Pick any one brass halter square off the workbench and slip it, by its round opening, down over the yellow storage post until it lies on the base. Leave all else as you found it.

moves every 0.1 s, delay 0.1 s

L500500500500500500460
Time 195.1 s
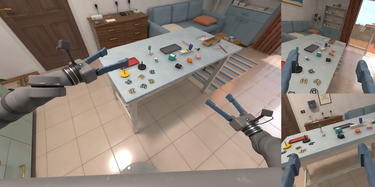C551 R604616340469507595595506531124e618608195 L476564356566507575575495434124e363586270

L501501502498499501460
L502503506494497502460
L503509512488494503460
L504516517483491504460
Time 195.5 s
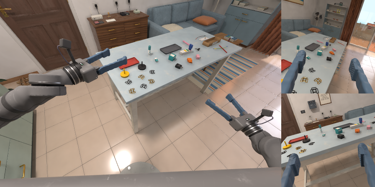C551 R604616340469507595595506531124e618608195 L476566359563514577578492438080e364585273

L505526520481488505461
L506534522480487505500
L507543522479486505500
L506550523479486506500
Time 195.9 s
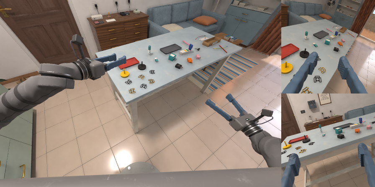C551 R604616340469507595595506530124e618608195 L478575365552531579585485450045e372586285

L506556522480485506500
L506560522480485506500e537517530
L506563521481484506500
L506565521481484506500
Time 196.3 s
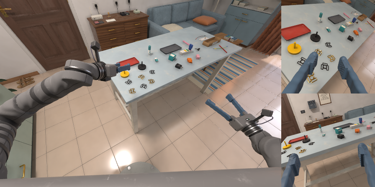C551 R604616340469507595595506530124e618608195 L480593372537551577593481468045e383591295

L505567520482483506500
L505567519483483506500
L504567518483482506500
L504566517483482507500
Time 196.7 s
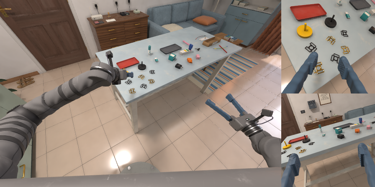C551 R604616340469507595595506530124e618608195 L481614378520568571598482489045e395596301

L504562516484481507500
L504559515485481507500e549515516
L503553513485481507500
L502547511486481508500
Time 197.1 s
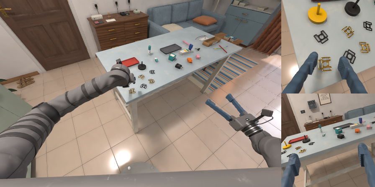C551 R604616340469507595595506530124e618608195 L483634383501580560599489512045e410601307

L502536509488483507500
L501525506490486506500
L501515504494490504500
hold
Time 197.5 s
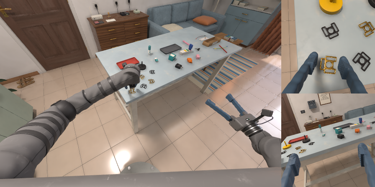C551 R604616340469507595595506530124e618608195 L483643386487586549596498529045e422601310

hold
L500501500
hold
hold
L501507501
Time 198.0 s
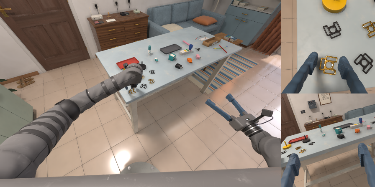C551 R604616340469507595595506531124e618608195 L483644386485586548595500531045e423601311

L502514501
L502521501499501500500
L502523501
L501520501500501500500
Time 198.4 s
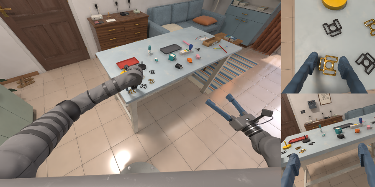C551 R604616340469507595595506531124e618608195 L484649386485587547595500531045e424603310

L501515501500500500486
hold
L500504500
hold
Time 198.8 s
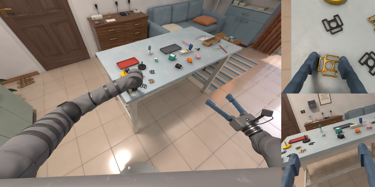C551 R604616340469507595595506531124e618608195 L484653387485587547595500531045e425604309

hold
hold
L501501499500501500500
L504502494500505500500
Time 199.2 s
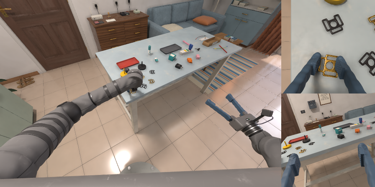C551 R604616340469507595595506531124e618608195 L484653387485587547595500530032e424604309

L507503489499509500500
L509503486498516500500
L510503486497521500500
L510503487497525499500
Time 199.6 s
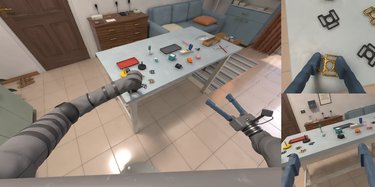C551 R604616340469507595595506531124e618608195 L487653383493587548599500513032e421604308

L509503489497527499500
L508503490496528500500
L507503491496528500500
L507503492496528500500
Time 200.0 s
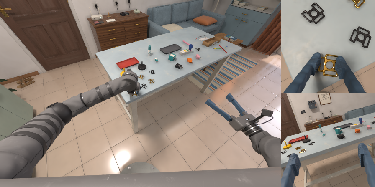C551 R604616340469507595595506531124e618608195 L489653380505589546599501488032e414602307

L507503493496528500500
L507503493497529501500
L506503493497529501500
L506503493497528501500
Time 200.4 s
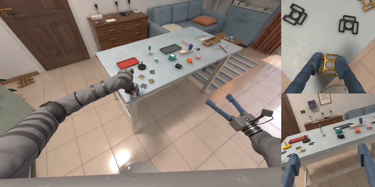C551 R604616340469507595595506531124e618608195 L491653378517590539591501458031e410600307

L506503493497528501500
L506503494497528502500
L506503494497528502500
L505503494497528502500
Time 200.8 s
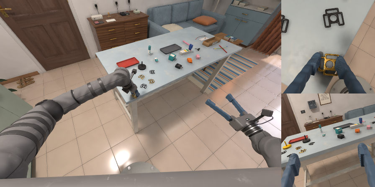C551 R604616340469507595595506531124e618608195 L493653377526592530574501433031e408597308

L505503494497527502500
L504503495498523502500
L504503496499518501500
L503503497499512500500
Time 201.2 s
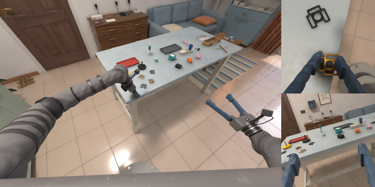C551 R604616340469507595595506531124e618608195 L494653375530593520555501416031e409595310

hold
hold
hold
hold
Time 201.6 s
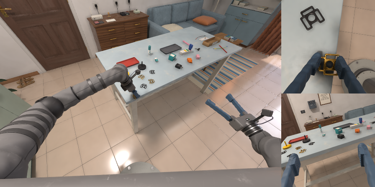C551 R604616340469507595595506531124e618608195 L494653375531593518550500413031e409595310

hold
L503503496500502500500
L504503493500504500513
L504503493
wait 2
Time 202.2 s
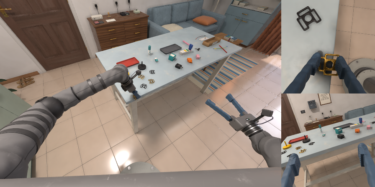C551 R604616340469507595595506531124e618608195 L495654373532593517547500412043e409596310

L500501501
L500497502499497500500
L500492503499492500514e502499501
L500491503500483500500
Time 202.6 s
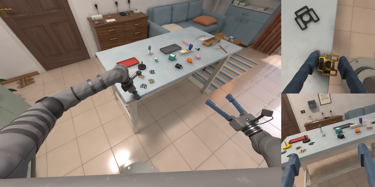C551 R604616340469507595595506531124e618608195 L495653373531593518549500413057e409595310

L500492502501475500500
L500495501501466499500
L499497500502461498500
L499498499503458497500
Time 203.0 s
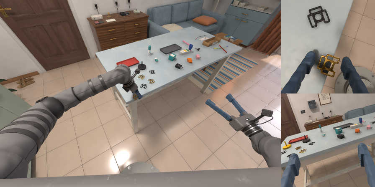C551 R604616340469507595595506531124e618608195 L495651374525593527574500433058e410596310

L499498499504457497500
L499498499506456497500
L499498499507456498500e521513500
L499499498509456499500
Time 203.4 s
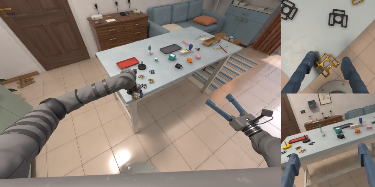C551 R604616340469507595595506531124e618608195 L495651373511591541597500474058e413598309

L499499498510456500500
L499500497512457501500
L499500497513457502500
L500500496513460503500
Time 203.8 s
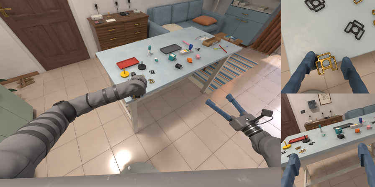C551 R604616340469507595595506531124e618608195 L494651372489585551598500521058e424604309

L500501496512464504500
L501507495508475504500
L503513494
L503512495
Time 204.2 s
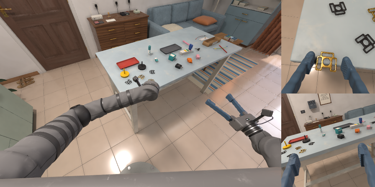C551 R604616340469507595595506531124e618608195 L494653371469579552586500551058e437609307

hold
L501503498
hold
hold
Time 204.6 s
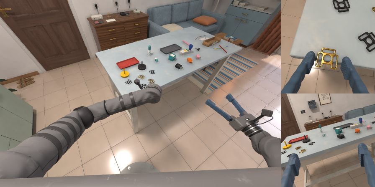C551 R604616340469507595595506531124e618608195 L495654370468579552586500552058e438610307

hold
L500500500500500500482
hold
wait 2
L500499500
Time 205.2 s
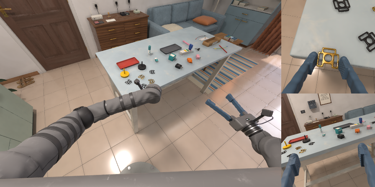C551 R604616340469507595595506531124e618608195 L495654370468579552586500552047e438610307

L500493501
L499484502500500500492
L497468507500502500500
L493455515500504500500
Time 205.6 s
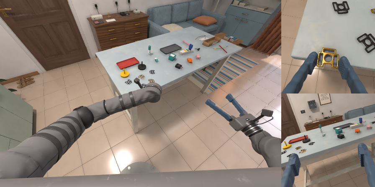C551 R604616340469507595595506531124e618608195 L495650371468579553586500551047e438609307

L487450530500507500500
L481454543500509500500
L476464555500510500500
L472473562500510500500
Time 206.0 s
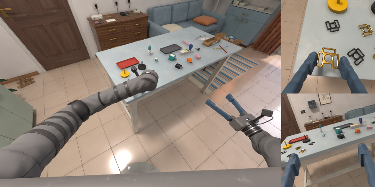C551 R604616340469507595595506531124e618608195 L489635384473579555590501543047e433600313

L470482566501510499500
L469489568501509499500
L468495569501509499500
L469500569502508499500
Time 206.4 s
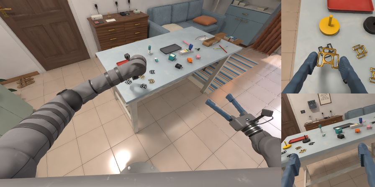C551 R604616340469507595595506531124e618608195 L480632403478580556593501535047e427590318

L469504568502507500500
L470507564502506500500
L475508553
L482507539
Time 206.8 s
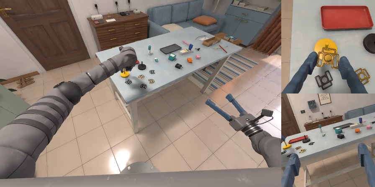C551 R604616340469507595595506530124e618608195 L471633423482580558596501529047e430583321

L489505523
hold
L498502504501501500500
hold
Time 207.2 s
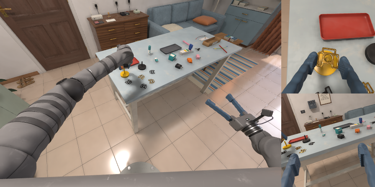C551 R604616340469507595595506531124e618608195 L468634429482579559596500528047e432582322

hold
hold
L500505499
L500510499
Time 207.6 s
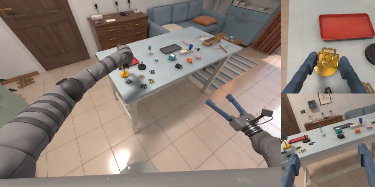C551 R604616340469507595595506531124e618608195 L468635429483579559596500528047e431582322

L500514499
L501515499499500500500
L501518500497500499500
L500521500493500498500
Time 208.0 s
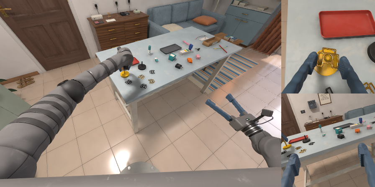C551 R604616340469507595595506531124e618608195 L468639429483579558596500528047e433583321

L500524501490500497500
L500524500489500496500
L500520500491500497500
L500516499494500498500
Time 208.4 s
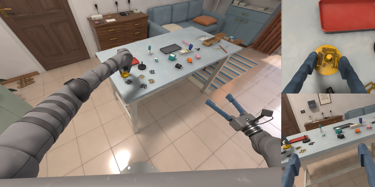C551 R604616340469507595595506530124e618608195 L468647429486586549596500528047e440582322

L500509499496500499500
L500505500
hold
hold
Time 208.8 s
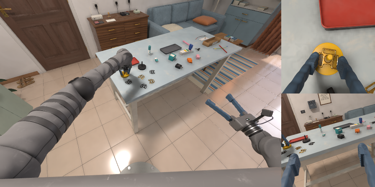C551 R604616340469507595595506531124e618608195 L468649429487587547596500528039e444581323

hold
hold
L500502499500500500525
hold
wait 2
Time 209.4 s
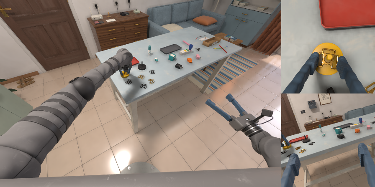C551 R604616340469507595595506531124e618608195 L468649429487588546596500528053e444581323

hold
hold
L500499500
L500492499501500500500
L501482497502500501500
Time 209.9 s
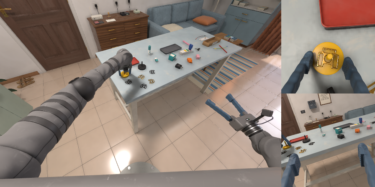C551 R604616340469507595595506531124e618608195 L468648429486587547596500528064e443581323

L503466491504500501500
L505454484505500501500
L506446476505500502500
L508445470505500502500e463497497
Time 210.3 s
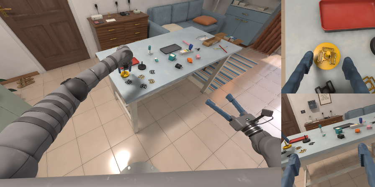C551 R604616340469507595595506531124e618608195 L469636425486585551596500528064e432582322

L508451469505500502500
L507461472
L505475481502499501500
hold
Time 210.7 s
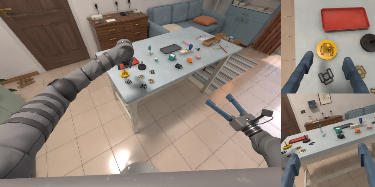C551 R604616340469507595595506531124e618608195 L472622415484582555596500528064e424581321

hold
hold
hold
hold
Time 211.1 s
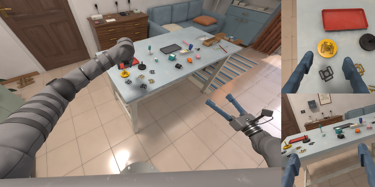C551 R604616340469507595595506531124e618608195 L472621415484582555596500528064e424581321

hold
hold
hold
hold
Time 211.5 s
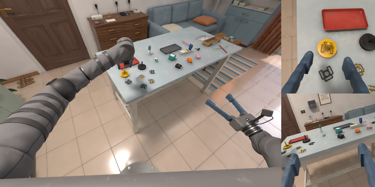C551 R604616340469507595595506531124e618608195 L472621415484582555596500528064e424581321

hold
hold
hold
hold
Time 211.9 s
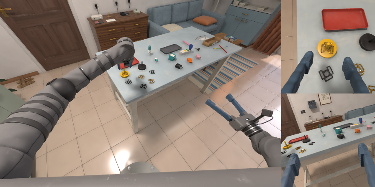C551 R604616340469507595595506531124e618608195 L472621415484582555596500528064e424581321

done
